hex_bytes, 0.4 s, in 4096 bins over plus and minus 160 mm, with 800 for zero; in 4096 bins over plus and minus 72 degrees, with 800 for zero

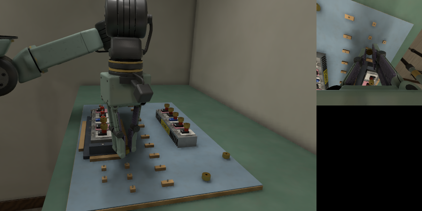R -58 216 417, 0 100 0, -85 0 -52, 16. Base. Camera 292, 1 29 96, 100 -5 0

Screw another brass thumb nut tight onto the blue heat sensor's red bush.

5527A46587FD7F847FE87800800800
